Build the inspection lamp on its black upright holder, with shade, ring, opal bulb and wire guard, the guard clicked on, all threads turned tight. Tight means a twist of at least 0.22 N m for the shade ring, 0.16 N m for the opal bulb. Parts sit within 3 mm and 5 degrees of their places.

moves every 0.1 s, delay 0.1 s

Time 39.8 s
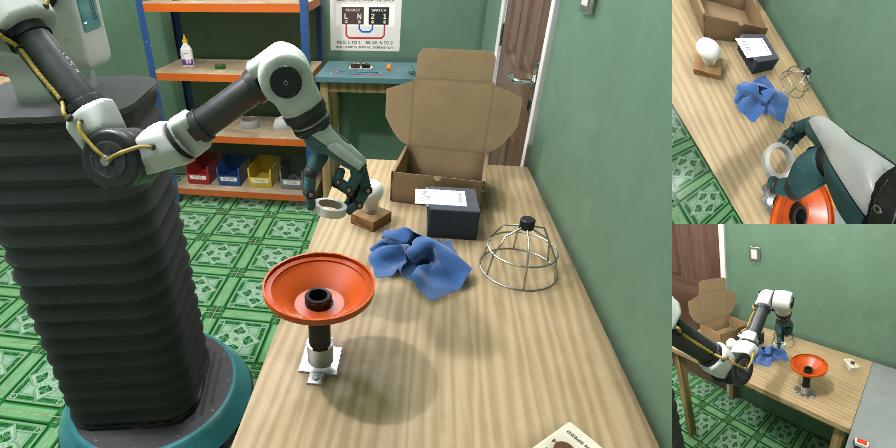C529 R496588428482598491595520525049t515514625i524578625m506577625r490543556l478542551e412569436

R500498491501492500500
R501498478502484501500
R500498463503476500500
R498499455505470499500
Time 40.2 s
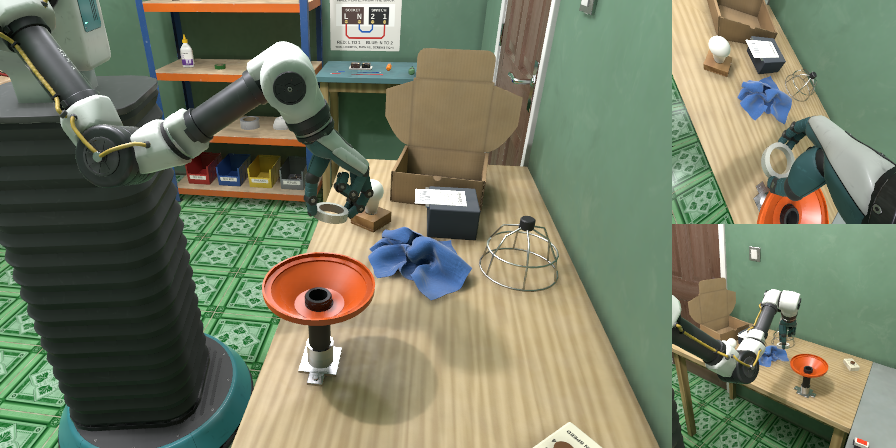C529 R497588420483598489588520544049t515514625i524578625m506577625r490543556l478542551e413564427

R495497450507467496500
R492495451509468494500
R488501456509471492500
R485511461508474491500
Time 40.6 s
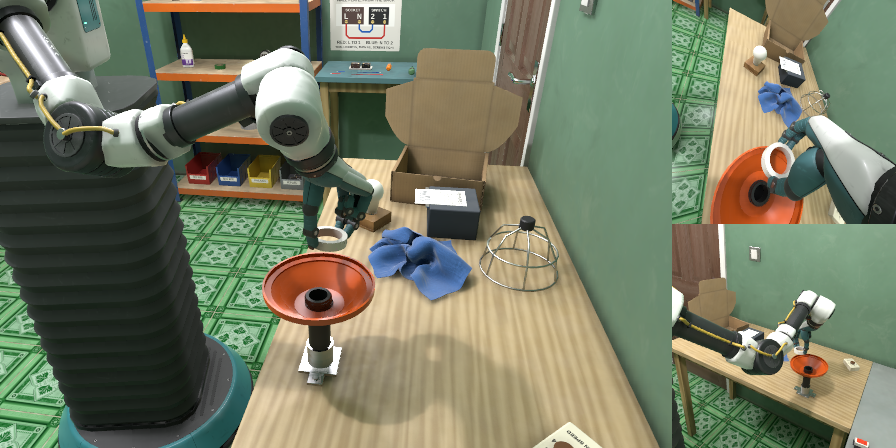C529 R495589399494600496560507580049t515514624i524578625m506577625r490543556l478542551e413551411

R488519474505482493500
R493523488t500520496m500491498
R497519498500498499500
R498509501
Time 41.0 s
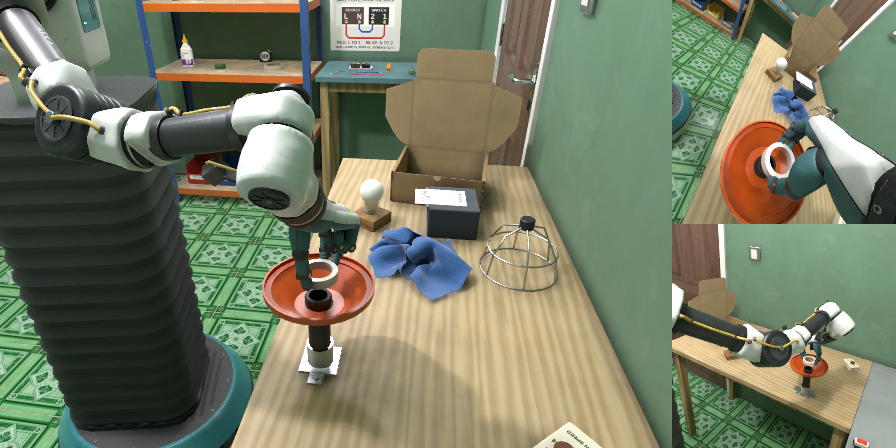C529 R492598392501600500546499589048t514514624i524578625m506578625r490543556l478542551e415547410

R499501501
hold
hold
R498498501
hold
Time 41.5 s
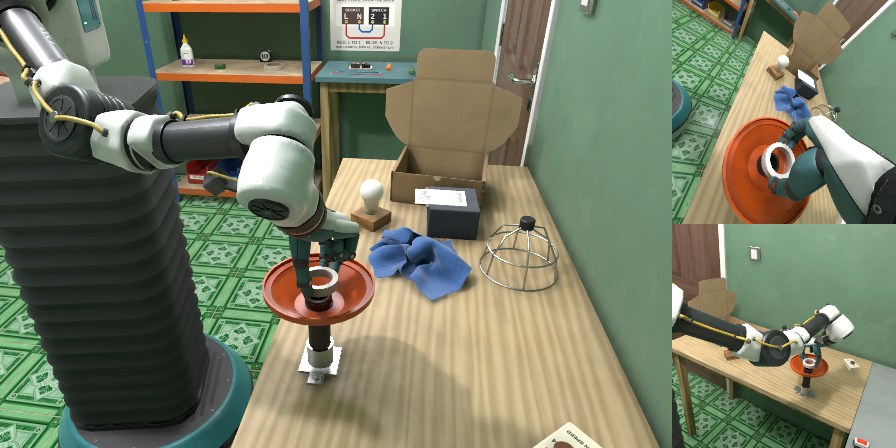C529 R492599392501600500546500589048t514514624i524578625m507578625r490543556l478542551e415547410

hold
R497497502
hold
hold
hold
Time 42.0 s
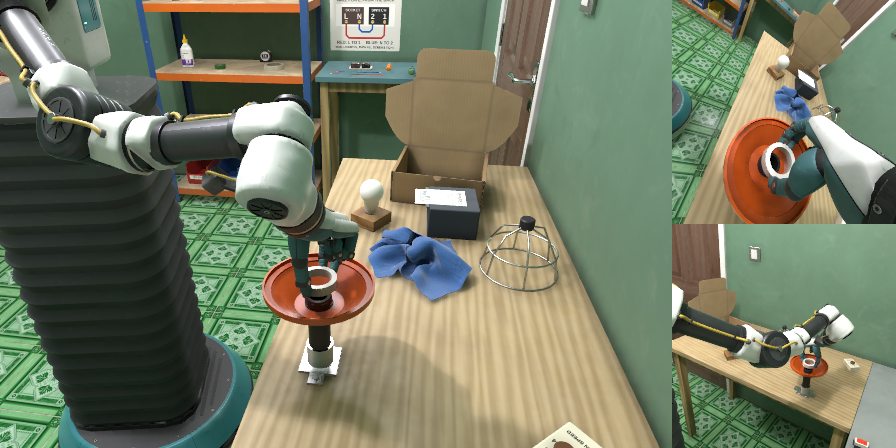C529 R491599392501600500546500589048t514514624i524578625m507578625r490543556l478542551e415548410

R498504502500499500500
R498510502501499500500t502519497
R498510502
R498507501
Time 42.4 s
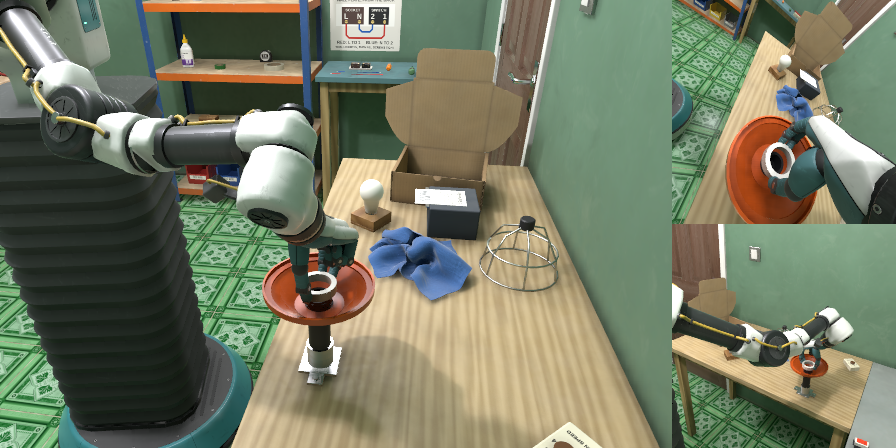C529 R491602392501600501546499589049t515514624i524578625m507578625r490543556l478542551e416548411

R498504501
R498503501499502500500
R499501501499513500500
R498500501500525500500
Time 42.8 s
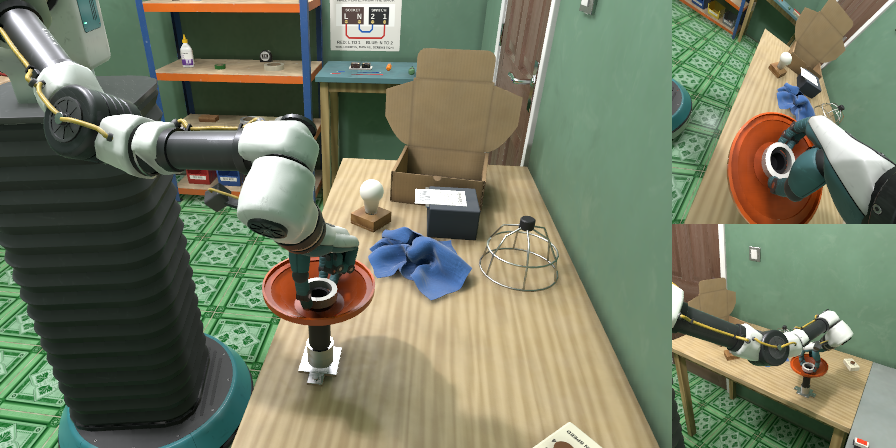C529 R492604392501600500552500585048t515514624i524578625m507578625r490543556l478542551e414550411

R498500501500531500500
R498500501500535500500
R498500501500539500500
R498500501500541499500
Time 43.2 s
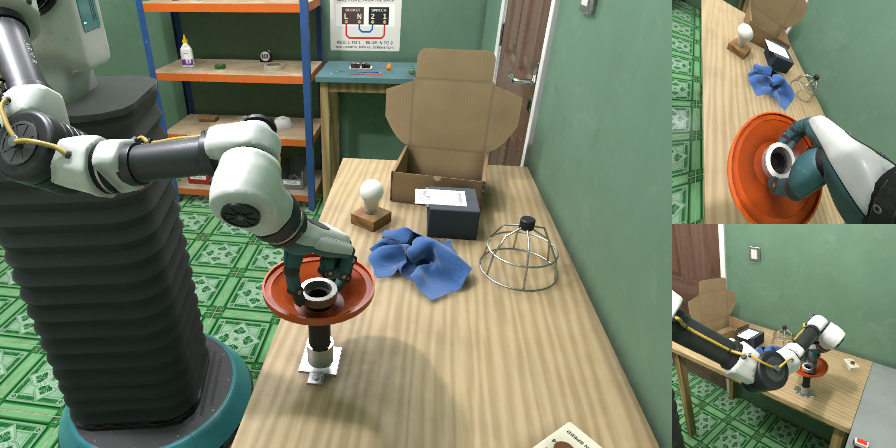C529 R491604392501600500586500551048t514514624i524578625m506578625r490543556l478542551e397557405

R498500501500543499500
R498500501500543499500
R499500501500545500500
R499500501500547500500t503518497i498490498
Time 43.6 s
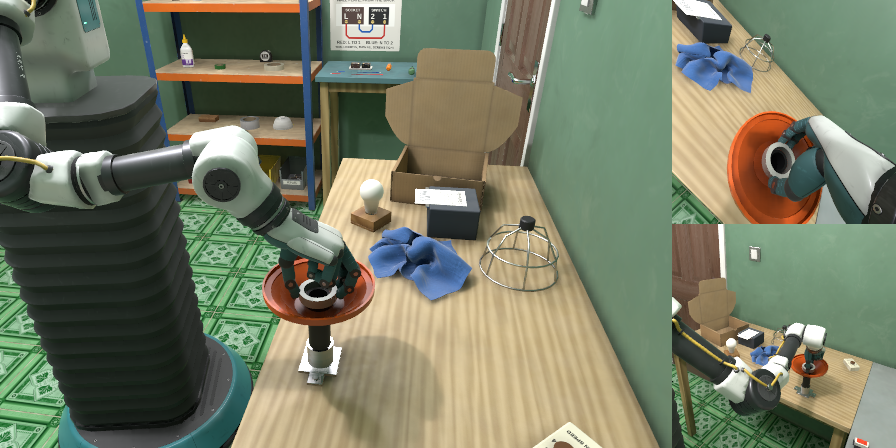C529 R491604392501600499600499492048t514515624i524578626m507578625r490543556l478542551e388565409

R499500501500551500500
R498500501499554500500
R498500501499556500500
R498500501499556500500
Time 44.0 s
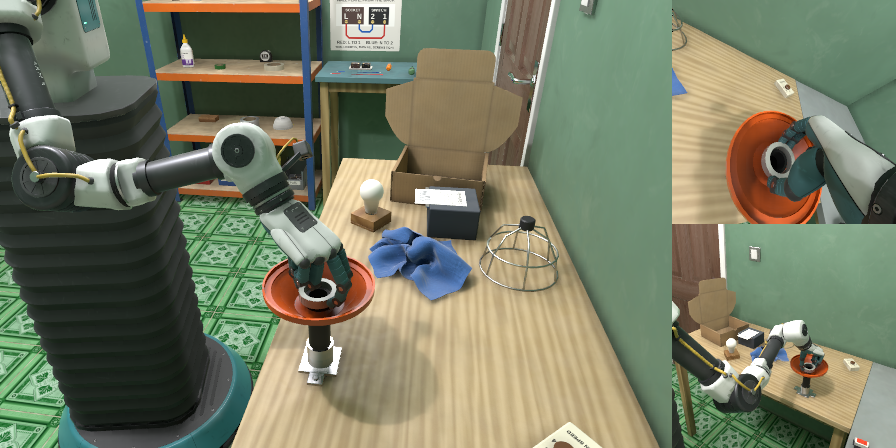C529 R491604392501600499560499420048t516515624i524578625m506578625r490543556l478542551e396573426

R498500501500556500500
R498500501500557501500
R498500501499555501500
R498500501499550501500
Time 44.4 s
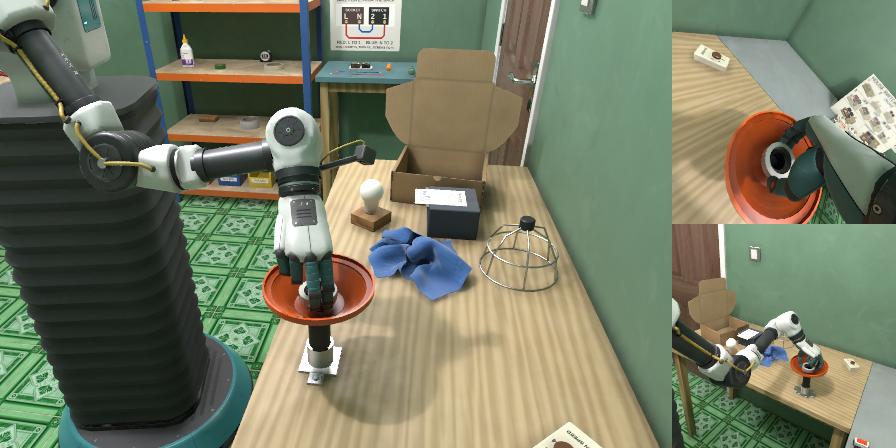C529 R491604392499600499486499401048t516514624i523578625m506577625r490543556l478542551e415568439

R498499501499546500500
R498499501499535500500
R498499501500518501500t500519497
hold
